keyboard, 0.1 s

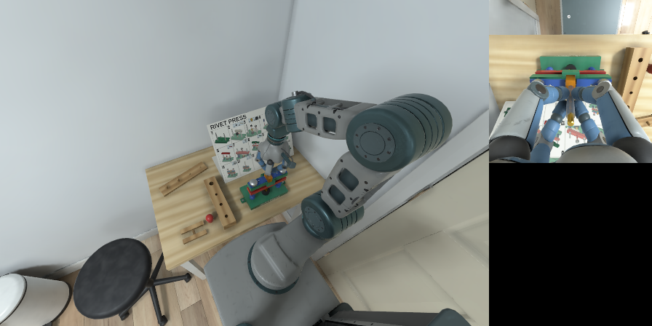R 101 586 432, -1 100 0, -95 -1 32, 13, tips 0 -16 157, 15 0 157, 0 16 158, -16 0 157. Base. Head -28 52. Camera 794, 0 79 62, 100 0 0

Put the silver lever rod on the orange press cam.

> z8
